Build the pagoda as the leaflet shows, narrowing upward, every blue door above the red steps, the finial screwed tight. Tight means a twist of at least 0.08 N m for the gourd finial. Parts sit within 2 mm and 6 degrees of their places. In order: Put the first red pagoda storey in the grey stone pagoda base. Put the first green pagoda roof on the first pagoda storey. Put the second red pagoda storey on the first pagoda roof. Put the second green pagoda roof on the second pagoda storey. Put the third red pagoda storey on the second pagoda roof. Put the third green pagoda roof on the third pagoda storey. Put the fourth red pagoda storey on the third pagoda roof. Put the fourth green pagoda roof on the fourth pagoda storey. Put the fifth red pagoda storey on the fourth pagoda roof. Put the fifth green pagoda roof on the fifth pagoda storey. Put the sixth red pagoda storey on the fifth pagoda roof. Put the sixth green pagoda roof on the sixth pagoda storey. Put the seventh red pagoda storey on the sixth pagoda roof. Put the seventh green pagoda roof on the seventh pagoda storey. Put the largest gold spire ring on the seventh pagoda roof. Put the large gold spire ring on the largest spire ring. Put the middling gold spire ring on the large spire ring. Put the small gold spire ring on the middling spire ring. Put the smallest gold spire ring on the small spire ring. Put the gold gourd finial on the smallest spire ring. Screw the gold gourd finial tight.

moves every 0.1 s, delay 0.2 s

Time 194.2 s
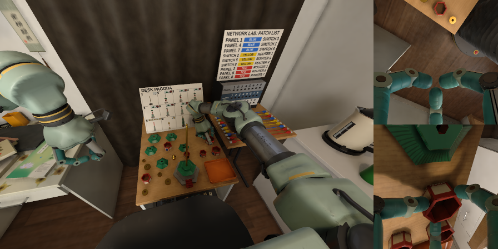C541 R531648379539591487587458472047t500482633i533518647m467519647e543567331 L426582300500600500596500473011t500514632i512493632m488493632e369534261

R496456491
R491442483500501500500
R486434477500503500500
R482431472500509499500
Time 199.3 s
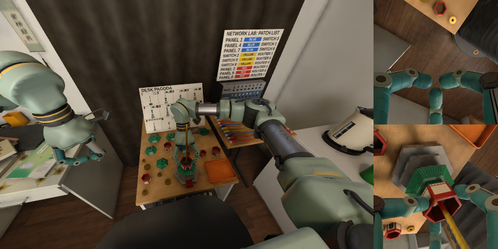C541 R497628328507591459519459411047t500482634i533518647m467518647e559564331 L426582300500600500596500473011t500514632i512493632m488493632e369534261

R501506499
R501505499
R501503499
hold
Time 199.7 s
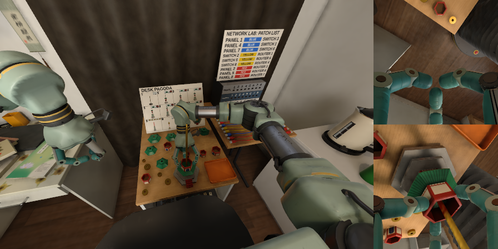C541 R497631328507591459519459411047t500482634i533518647m467518647e559566331 L426582300500600500596500473011t500514632i512493632m488493632e369534261

hold
Ri506503500m494503500
Ri507504500m493504500
Ri507504500m493504500
Ri503501500m497502500
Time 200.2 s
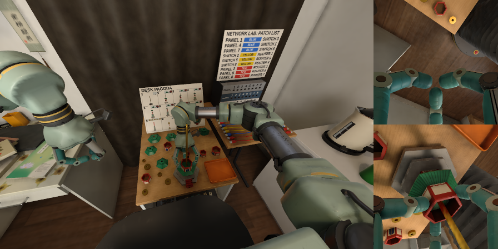C541 R497632328507591460519459411050t500482633i535520647m465520647e559567331 L426582300500600500596500473011t500514632i512493632m488493632e369534261

Ri499499500m502499500
Ri497498500
hold
Rm502499500
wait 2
R500489502 L503501508500502501500
R499480507 L506504520501504502500
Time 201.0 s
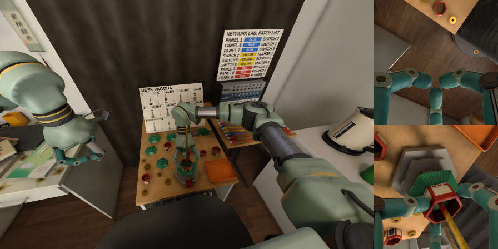C541 R497632328507591459519459411052t500482633i537520647m463520647e559567331 L426582300500600500596500473011t500514632i512493632m488493632e369534261

R497472522 L511509537501508504500
R497470537 L514513549502512506500
R507469549t500499500i500501499m499501499 L517517559503516507500
R522467550 L518520563505519508500
